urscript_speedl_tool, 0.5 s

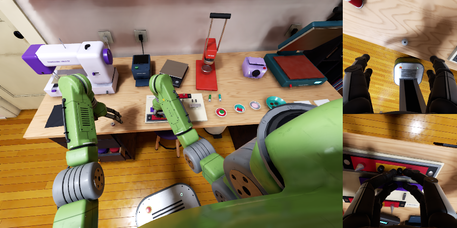R -48 656 442, -3 99 14, -97 0 -22, 12, tips 18 -14 147, 18 14 146, -18 13 146, -18 -13 147. L -323 602 340, 0 100 0, 93 0 37, 126, tips 18 74 147, 18 -74 147, -18 -74 147, -18 74 147. Camera 697, 0 84 55, 100 0 0

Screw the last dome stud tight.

speedl(in_tool([0.000, 0.001, 0.004, -0.01, 0.07, 0.00]), a=5) # right
rq_move(255) # right
set_thumb([0.000, 0.013, -0.004]) # right
set_index([0.000, -0.014, -0.006]) # right
set_middle([0.000, -0.017, -0.005]) # right
set_ring([0.000, 0.017, -0.005]) # right
speedl(in_tool([0.000, 0.000, 0.000, 0.00, 0.00, 0.00]), a=5) # left
rq_move(0) # left
set_thumb([0.000, 0.000, 0.000]) # left
set_index([0.000, 0.000, 0.000]) # left
set_middle([0.000, 0.000, 0.000]) # left
set_ring([0.000, 0.000, 0.000]) # left
